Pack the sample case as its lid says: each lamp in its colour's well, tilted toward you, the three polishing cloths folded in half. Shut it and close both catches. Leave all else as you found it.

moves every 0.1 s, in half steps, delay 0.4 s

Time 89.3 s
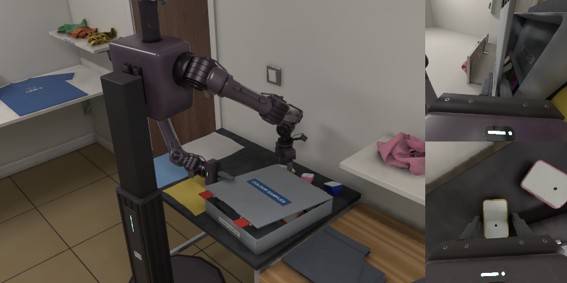C529 R569780687500600499531499405069e547674626 L508756635576504435488599492013e425701726

hold
R497498497500500500497
hold
R497498500500500500497
hold
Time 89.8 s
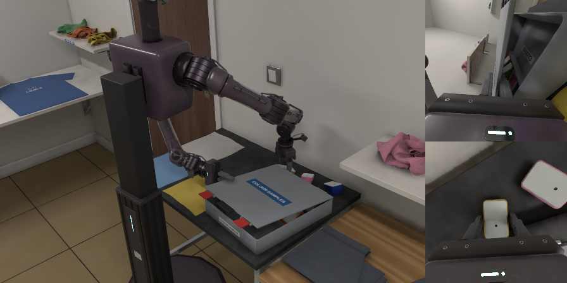C529 R569780688500600500531500405060e547674626 L508756635576504435488599492013e425701726

R497498500500500500497
hold
R497498500500500500497
hold
R497498500500500500497
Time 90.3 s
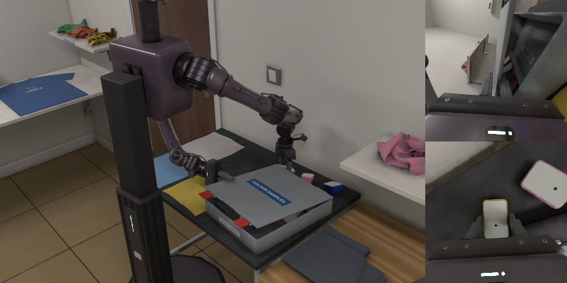C529 R569780687500600500531500405054e547674626 L508756635576504435488599492013e425701726

R497498500500500500497
R498498499500500500497
hold
R498498499500500500497
hold
hold
R496498499
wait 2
R499482502
R499464507
R496450520
R483446535e508482518
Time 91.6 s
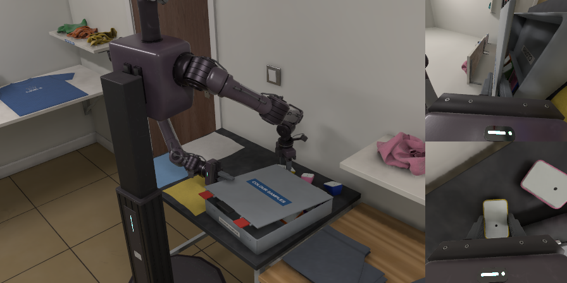C529 R569780687500600500531500405049e547674626 L508756635576504435488599492013e425701726

R460464552e501494535
R438484565e491508547
R427494566e485516553
R423496561e482516551
R415502546e481518537
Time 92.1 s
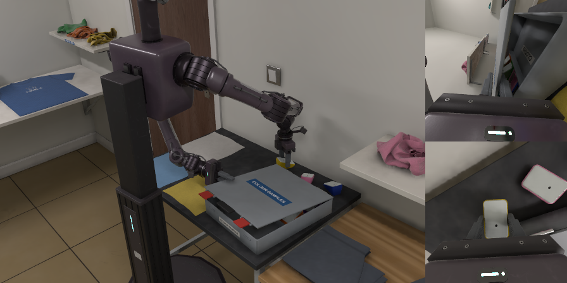C529 R568771692500600500531500405049e549671627 L508756635576504435488599492013e425701726

R407506528
R408508518
R415510516
R437522512
R461532506
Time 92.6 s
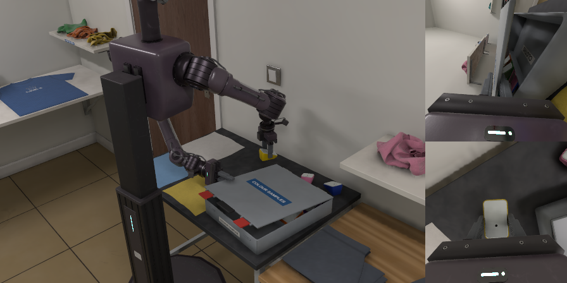C529 R551769707500600500531500405049e545675638 L508756635576504435488599492013e425701726

R480532501
R493528499
R497520500
R497512500501500498523
hold
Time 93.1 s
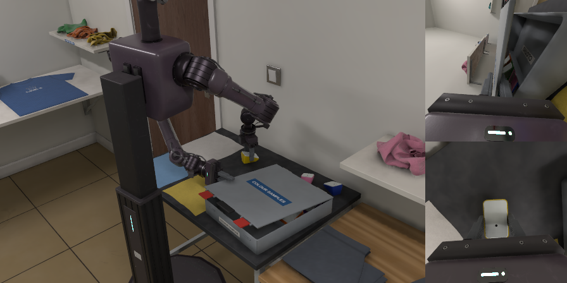C529 R529775712500600500531500405049e539681643 L508756635576504435488599492013e425701726

hold
hold
hold
hold
hold
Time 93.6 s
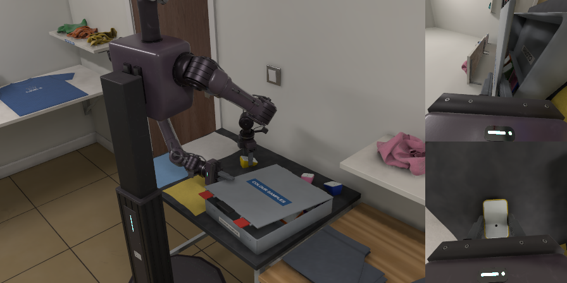C529 R528780712500600500531500405049e538683643 L508756635576504435488599492013e425701726

hold
R500480500
R500460500
R503440497500498500500
R511432491500494500500e523472491
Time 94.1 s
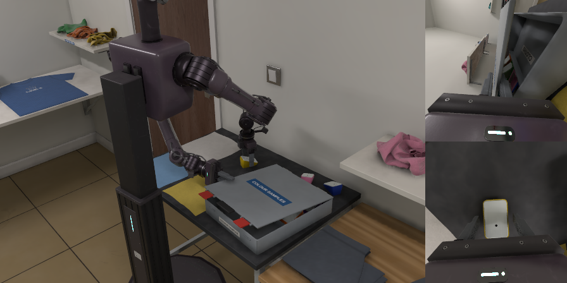C529 R528780712500600500531500405072e538683643 L508756635576504435488599492013e425701726

R541450477500482500500
R571474461500468500500
R583486453499462502500
R584488452500462500500
R583490453498464499500
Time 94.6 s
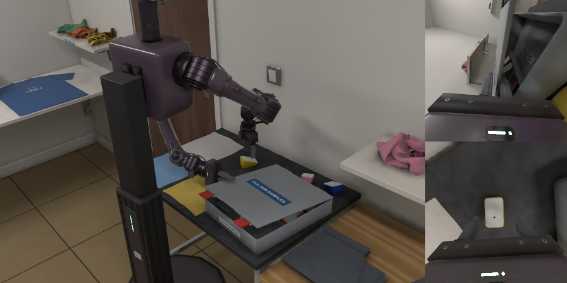C529 R531767711500600501535501406072e542679640 L508756635576504435488599492013e425701726

R583490453498464499500
R582490452500462500500
R581492446500462500500
R578494441500464500500e513470469
R573500434500464500500
